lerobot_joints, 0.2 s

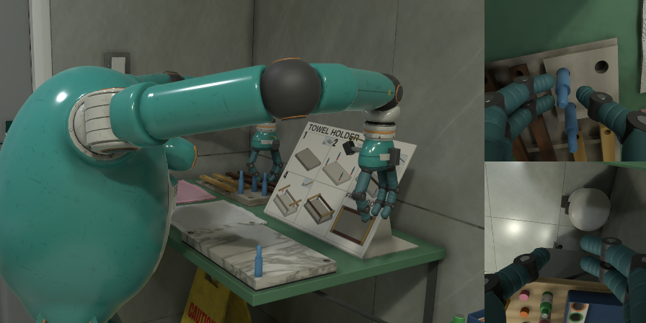R joints 101 64 -86 87 104 -84 13, 518 -242 178, 0 0 -100, 87 50 1, 29, tips 0 -24 145, 12 23 146, -12 23 146. L joints 67 80 -63 81 93 -82 23, 481 467 80, 0 0 -100, -99 -13 0, 20, tips 0 19 145, 12 -18 146, -12 -18 147. Torso joints 483. Base. Camera 22 -1277 507, 21 96 -21, 98 -21 3
{"right_j1.pos": 100.9, "right_j2.pos": 63.6, "right_j3.pos": -85.8, "right_j4.pos": 86.9, "right_j5.pos": 104.2, "right_j6.pos": -84.5, "right_j7.pos": 13.4, "right_grip.pos": 23, "right_thumb_x.pos": 0.0, "right_thumb_y.pos": -23.7, "right_thumb_z.pos": 145.3, "right_index_x.pos": 11.5, "right_index_y.pos": 22.6, "right_index_z.pos": 146.5, "right_middle_x.pos": -11.5, "right_middle_y.pos": 22.6, "right_middle_z.pos": 146.5, "left_j1.pos": 66.9, "left_j2.pos": 80.2, "left_j3.pos": -62.9, "left_j4.pos": 80.8, "left_j5.pos": 93.4, "left_j6.pos": -82.3, "left_j7.pos": 23.3, "left_grip.pos": 16, "left_thumb_x.pos": 0.0, "left_thumb_y.pos": 19.5, "left_thumb_z.pos": 145.2, "left_index_x.pos": 11.5, "left_index_y.pos": -18.3, "left_index_z.pos": 146.2, "left_middle_x.pos": -11.5, "left_middle_y.pos": -17.5, "left_middle_z.pos": 146.6, "t1.pos": 482.6, "forward.pos": 0.0, "left.pos": 0.0, "turn_left.pos": 0.0}

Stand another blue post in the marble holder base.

{"right_j1.pos": 100.9, "right_j2.pos": 63.7, "right_j3.pos": -85.8, "right_j4.pos": 86.9, "right_j5.pos": 104.2, "right_j6.pos": -84.5, "right_j7.pos": 13.4, "right_grip.pos": 23, "right_thumb_x.pos": 0.0, "right_thumb_y.pos": -23.8, "right_thumb_z.pos": 145.3, "right_index_x.pos": 11.5, "right_index_y.pos": 22.9, "right_index_z.pos": 146.2, "right_middle_x.pos": -11.5, "right_middle_y.pos": 22.9, "right_middle_z.pos": 146.2, "left_j1.pos": 65.1, "left_j2.pos": 79.4, "left_j3.pos": -63.2, "left_j4.pos": 80.7, "left_j5.pos": 92.6, "left_j6.pos": -80.3, "left_j7.pos": 23.4, "left_grip.pos": 9, "left_thumb_x.pos": 0.0, "left_thumb_y.pos": 12.5, "left_thumb_z.pos": 143.2, "left_index_x.pos": 11.5, "left_index_y.pos": -13.3, "left_index_z.pos": 145.2, "left_middle_x.pos": -11.5, "left_middle_y.pos": -11.5, "left_middle_z.pos": 144.6, "t1.pos": 482.7, "forward.pos": -0.1, "left.pos": 0.1, "turn_left.pos": 0.0}
